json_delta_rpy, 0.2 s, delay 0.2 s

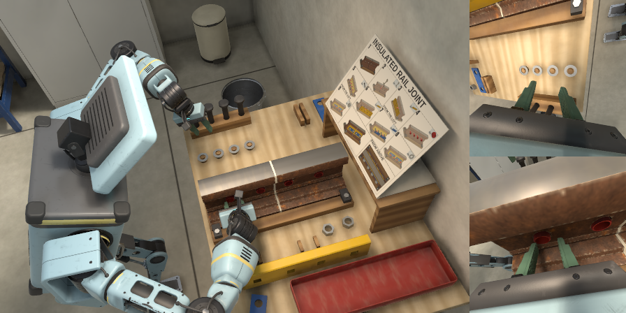R 472 -28 100, -1 81 -59, 100 1 0, 39. L 432 263 179, 31 -3 -95, -91 29 -31, 45. Base. Camera 452 -762 1316, 5 61 -79, 97 -23 -12

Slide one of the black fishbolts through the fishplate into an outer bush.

{"right": {"position": {"x": -5.2, "y": -17.7, "z": 17.4}, "rotation": {"roll": -0.1, "pitch": 0.1, "yaw": 0.1}, "grip": 0.33}, "left": {"position": {"x": -6.0, "y": 20.5, "z": -7.8}, "rotation": {"roll": 10.4, "pitch": 1.8, "yaw": 5.9}, "grip": 0.39}}
